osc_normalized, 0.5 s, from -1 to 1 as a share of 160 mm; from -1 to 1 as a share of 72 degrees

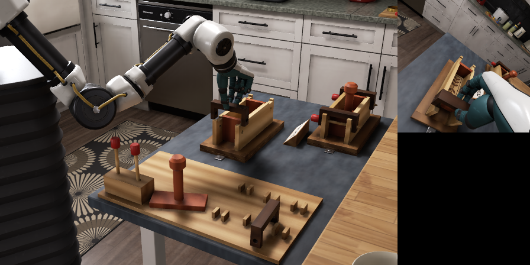R 552 -257 143, 0 2 -100, 89 45 1, 17, tips 15 29 124, 24 61 126, 6 62 125, -10 42 56, -22 42 51. Base. Camera -92 -1276 638, 43 79 -43, 88 -48 -1

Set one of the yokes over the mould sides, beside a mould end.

[0.004, 0.003, -0.072, 0.000, 0.000, 0.000, 0.96, 0.000, 0.000, 0.000, 0.000, 0.000, 0.000, 0.000, 0.000, 0.000, 0.000, 0.000, 0.000, 0.000, 0.000, 0.000, 0.000, 0.000, 0.000]
